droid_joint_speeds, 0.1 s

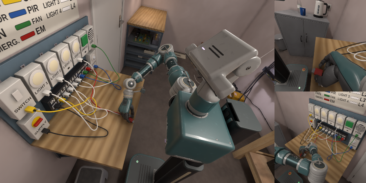R joints 97 78 -128 128 -62 43 142, 275 -148 29, -40 13 -90, 32 95 -1, 16, tips 15 25 124, 15 69 126, 6 44 74, -10 40 66, -22 39 59. Torso joints 701. Base. Camera 253 312 738, 3 -71 -71, -97 -19 15

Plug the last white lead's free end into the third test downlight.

[-0.07, -0.04, -0.02, -0.03, -0.01, -0.07, -0.04, 0.83, 0.000, 0.000, 0.000, 0.000, 0.000, 0.000, 0.000, 0.000, 0.000, 0.000, 0.000, 0.000, 0.000, 0.000, 0.000, 0.000, 0.000, 0.000, 0.00]
